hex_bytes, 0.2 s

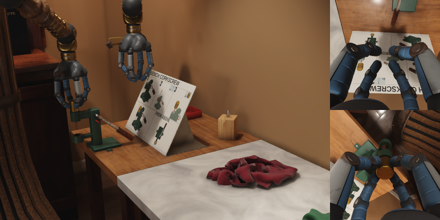R -393 490 1763, 0 100 0, -54 0 84, 29, tips 0 -24 178, 24 2 179, -2 25 179, -24 -1 179. L -134 402 1803, 0 100 0, -97 0 26, 29, tips 0 25 179, 24 0 179, 0 -24 179, -24 0 179. Base. Camera 699, -1 29 96, 100 5 0

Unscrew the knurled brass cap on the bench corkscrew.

7F88078007F67EC2EDED0800800800800800800800800800800800800800800800800800800DA4800800800800800800800800800800800800800800800
